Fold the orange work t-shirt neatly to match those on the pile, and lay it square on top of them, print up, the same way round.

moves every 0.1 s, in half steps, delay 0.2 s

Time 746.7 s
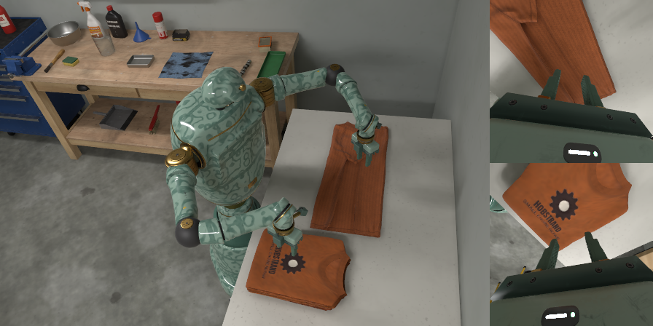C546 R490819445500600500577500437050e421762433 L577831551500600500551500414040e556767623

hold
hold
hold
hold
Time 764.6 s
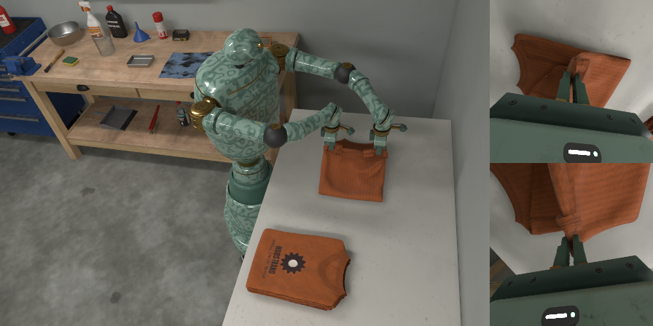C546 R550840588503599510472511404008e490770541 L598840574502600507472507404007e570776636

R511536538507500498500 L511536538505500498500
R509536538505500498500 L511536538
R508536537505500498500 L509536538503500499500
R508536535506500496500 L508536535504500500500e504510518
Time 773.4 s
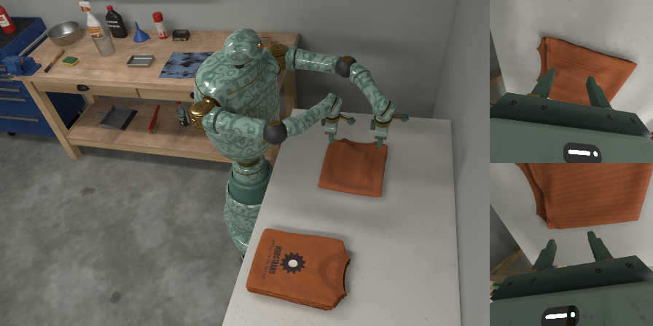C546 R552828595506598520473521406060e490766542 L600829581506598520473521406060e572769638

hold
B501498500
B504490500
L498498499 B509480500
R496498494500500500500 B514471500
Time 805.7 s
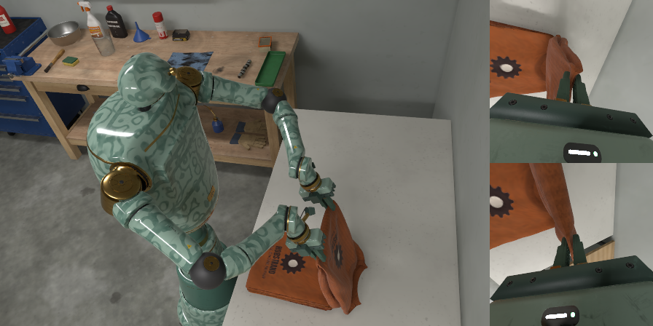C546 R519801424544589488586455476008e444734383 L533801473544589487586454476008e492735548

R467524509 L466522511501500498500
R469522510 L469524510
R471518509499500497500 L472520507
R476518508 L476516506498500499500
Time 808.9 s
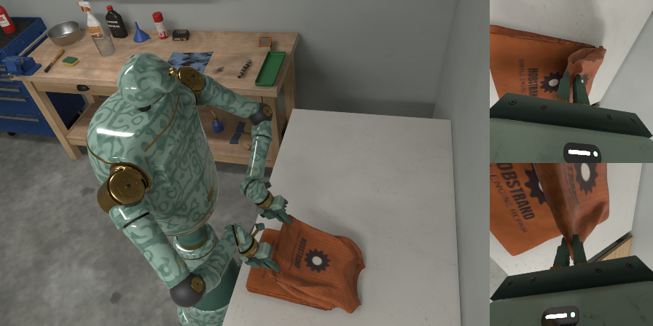C546 R480832435554583485580444477008e424757383 L495832484554583485580444477008e477757558

R466530511 L466530511498500495500
R466530511500500496500 L467530509500500496500
R469528510498500495500 L467530509500500496500
R471526509498498495500 L471526510500500496500
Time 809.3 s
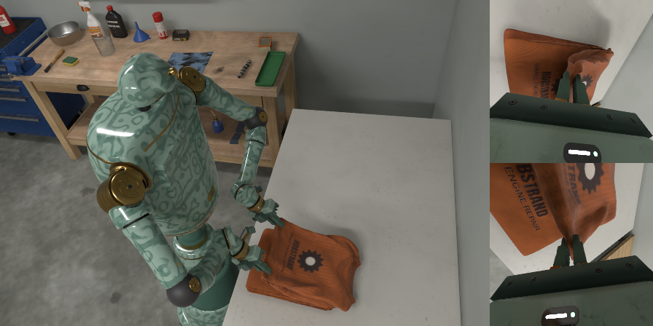C546 R473839437557581484578441478008e421761385 L487839486557581484578441478008e472762558

R472524507498498495500 L473524509498500495500e484514496
R474522507500500496500 L474524507
R478520509500500496500 L476520506499500497500
R478520507 L478518507499500497500
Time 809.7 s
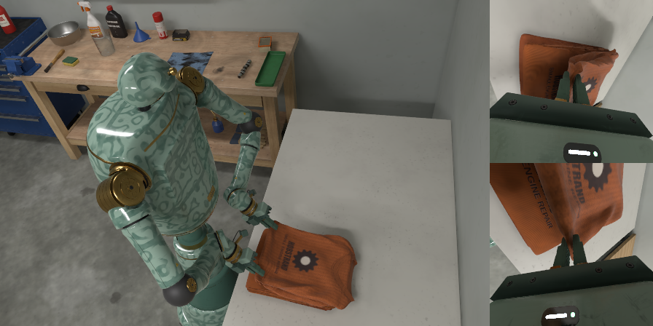C546 R467845438559579483576438479008e417765388 L481845488560579483575438478008e468766557

R481516506499500497500 L483516506499500497500
R486512503499500497500 L486514503
R493506502 L491508501
hold
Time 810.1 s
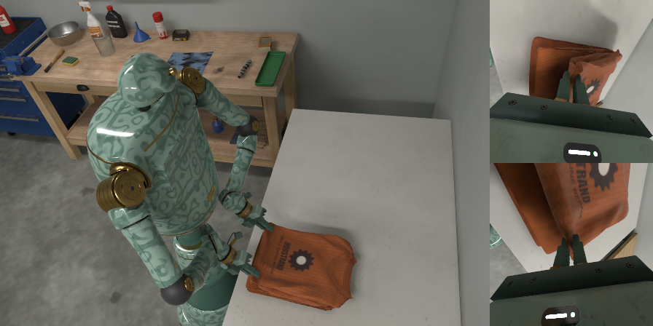C546 R462849440561577483574437479008e414768390 L476849489561577482574436479008e464769557

hold
hold
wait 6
L499498502501500498500
hold
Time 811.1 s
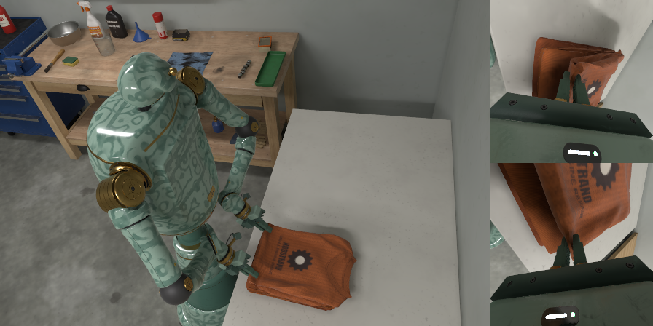C546 R461850440562577483574436479008e413769391 L475850489561577482574436479008e463769556

hold
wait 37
R495504502 L496504500
R490508503 L490508503
R485512505 L485512505
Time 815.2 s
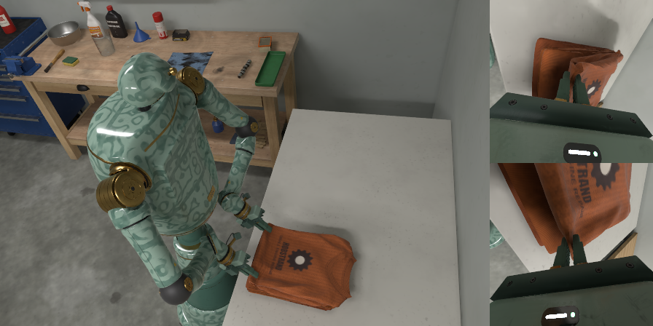C546 R461850440562577483574436479008e413769391 L475850490562577483574436478008e463770557

R485512505 L485514505
R485512507 L485514505
R483514504 L485512505
R485512505e499506508 L485512505
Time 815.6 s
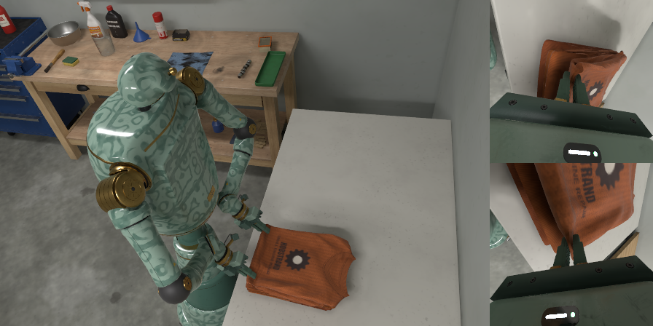C546 R459853441562577483574436479008e412770392 L473853490562577483574436478008e461771556

R488510504e502504507 L487510506
hold
R496502500500500500500 L497502501
hold
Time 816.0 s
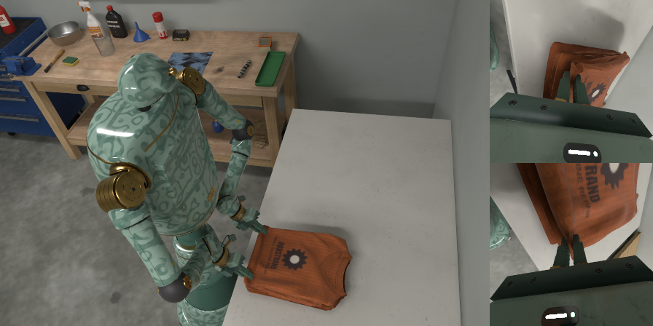C546 R456855442562576483574436479008e411771394 L470856491562577483573436478008e459772556

hold
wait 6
R504496500499500502518 L505494498500500500519
R510490497501500503540 L511486498499500502540
R515484495501500503539 L514482497500500504534
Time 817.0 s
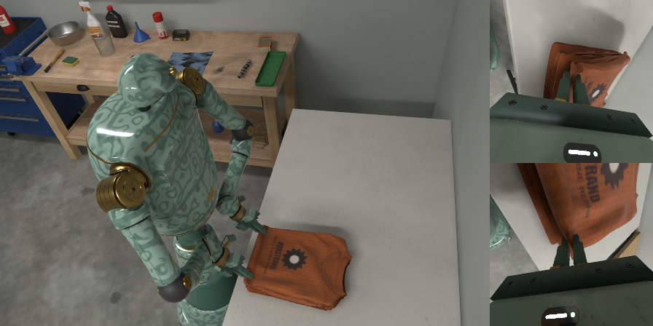C546 R456855442562576483573435479008e411771394 L470856491562577483573436478008e459772556

R512480496502500505521 L512482496502500505518
R501484498502500511500 L501486498503500510500e516488502
R488490504505500515508 L488490504505500515508e516488504
R478492509506500517500 L476492508506500517500e511492506
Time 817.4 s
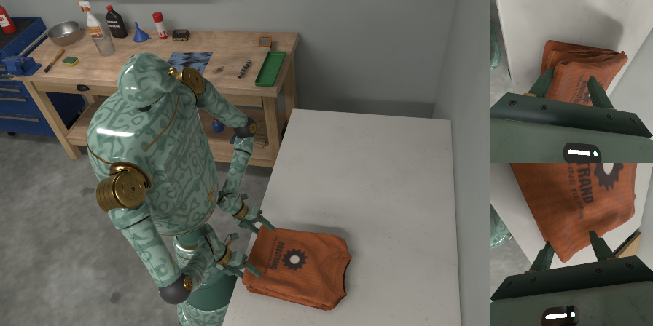C546 R458852441559579484576438478066e412770392 L472852491559579483576438478066e462771557

R471494509506500519500 L471492509506500519500
R481492506504500517500 L481490506504498517500
R493488502503500514500 L493488502503500514500
R498484499504500512500 L497486501504500512500
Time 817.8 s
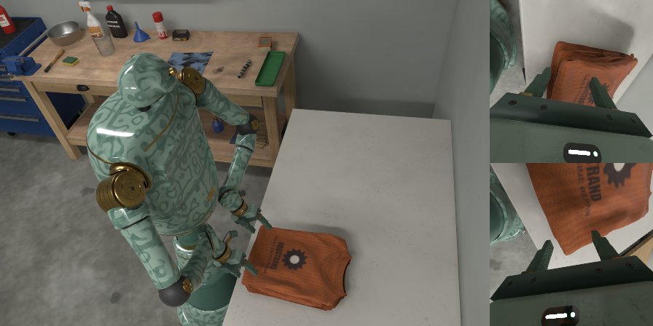C546 R453850443548586487583450476074e413768389 L467850492548587486583450476074e464768559

R497480501504500512500 L497482501504500512500
R497478501502500511500 L499478502505500510500
R498476499502500511500 L500476500503500510500
R500474500502500511500 L498474499502500511500
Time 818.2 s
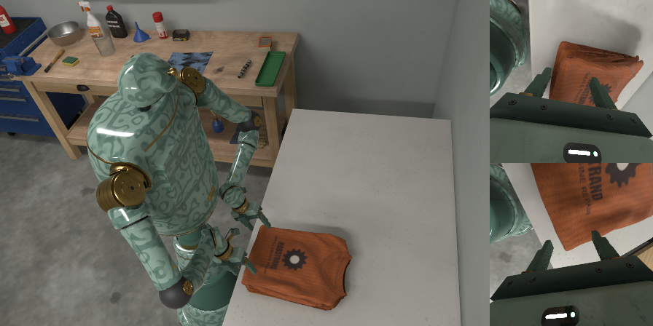C546 R453847443540591489587458475074e414765386 L467847492540591489587458475074e467766560

R500472500503500510500 L500472500502500511500
R500472500503500510500e515482488 L500472500503500510500
R500474500503500510500e515484488 L500474500504500508500
R502484501 L503484499502500505500
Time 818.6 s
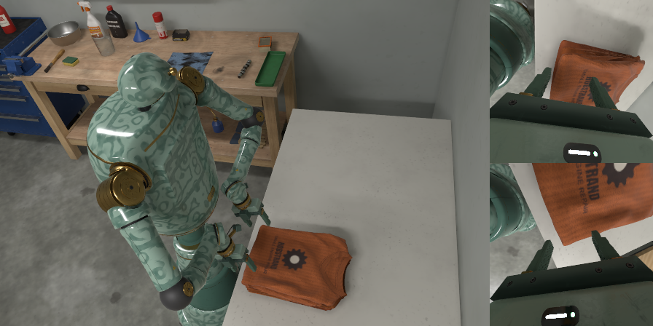C546 R452841443533594491590466474074e416763384 L467841492533594490590466474074e470764562

R500494500
hold
hold
R500500500
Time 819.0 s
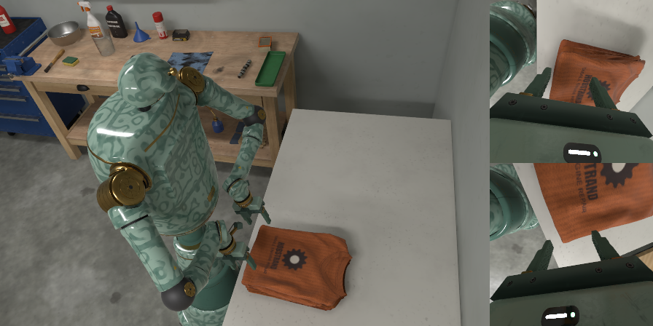C546 R453838443530595492591469474074e418761382 L467838492530595492591469474074e471762562

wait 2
R501502498 L499500502
hold
R500500500
hold
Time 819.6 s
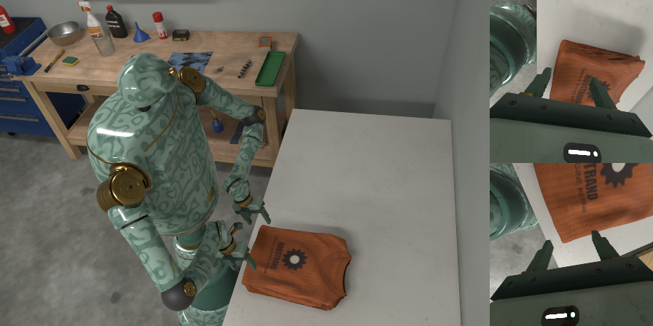C546 R453839443530595492591469474074e418761382 L467839492530595492591469474074e471762562

hold
R508486495502500505497 L511486500502500505497
R517474489503500510492 L520474497503500510500
R528466483503500514500 L531466497504500512494
R533464480505500515494 L536464496505500515489e534464495
R537464480504500517500 L541464494504500517500
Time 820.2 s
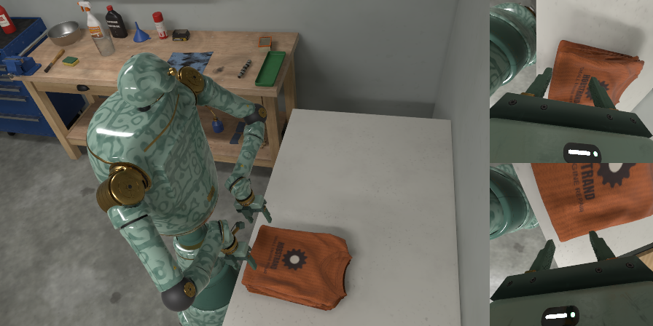C546 R454836442527596493592472474066e419759381 L469836492527596493592472473071e473760562

R541464477504500517500 L545464493506500517500
R545466476504500517500 L550466493506500517500
R547470477504500517500 L552470492504500517500
R549476478503500514500 L552476492503500514500
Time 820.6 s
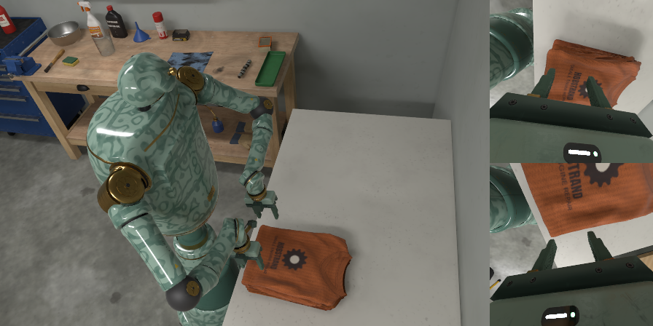C546 R462828437515599496595484473060e425751378 L478828491515599496595484473060e480752562

R546478479504500512500 L550480493504500512500
R540482483503500510500 L543482493505500510500
R535488487503500510500 L535486492504500508500
R519494494 L521492495500500504500
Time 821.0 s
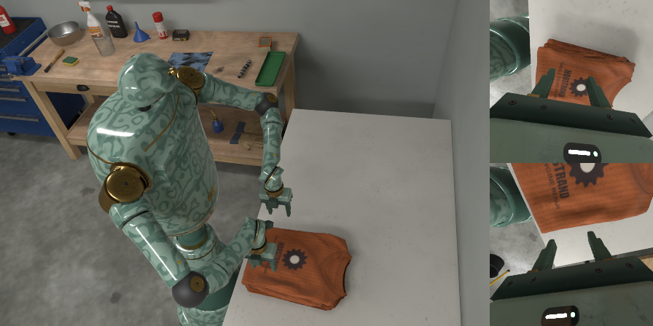C546 R473823432504600499596496472060e431745377 L489823490504600499596496472060e485746559

R505496498
hold
hold
R500500500
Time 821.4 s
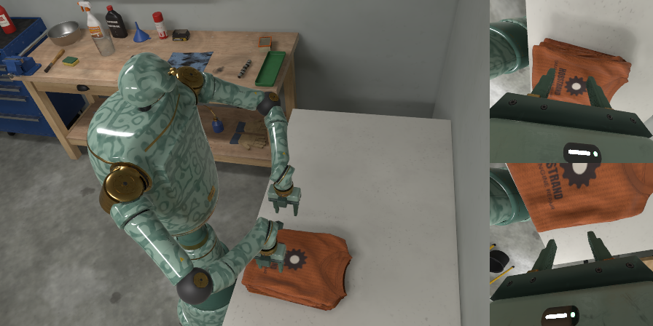C546 R478821431500600501596501472060e433744378 L494821488500600500596500472060e487744557

hold
R497504501 L497504501
R496512500 L496512500
R493520502 L493522497
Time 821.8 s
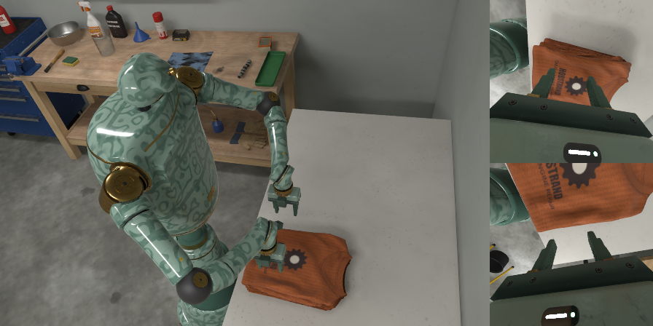C546 R478821431500600500596500472060e433744378 L494821488500600500596500472060e487744557

R493528502 L491530497
R491538501 L489536496
R490544503 L488542498
R489548502 L490548498
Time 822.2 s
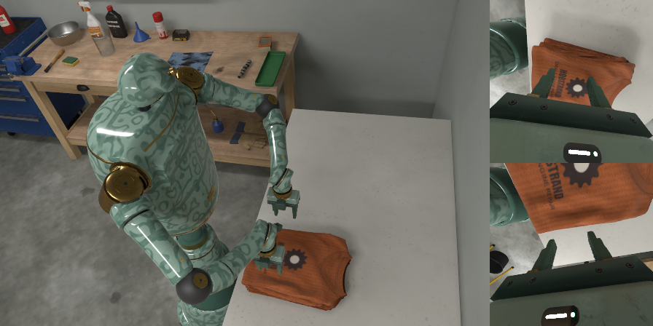C546 R476825431500600500596500472060e432746379 L493825488500600500596500472060e485747556

R490550503 L490552498500500500500
R492554504 L492554499
R495554502 L494554500
R496552500 L496552500
